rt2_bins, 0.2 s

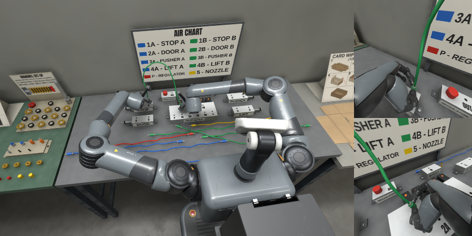R 574 129 52, 35 55 -76, 67 -71 -20, 0, tips 13 35 106, 25 56 110, 6 46 63, -14 43 56. L 649 316 64, 37 -54 -75, -74 -66 11, 1, tips 17 -33 108, 25 -56 110, 6 -46 63, -14 -43 57. Base. Camera -168 231 854, 63 -6 -77, -14 -99 -3

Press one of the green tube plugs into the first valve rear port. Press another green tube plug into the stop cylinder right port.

0 128 128 128 128 128 128 255 128 128 128 128 128 128 128 128 128 128 128 128 128 128 126 128 128 128 255 128 128 128 128 128 128 128 128 128 128 128 128 128 128 128
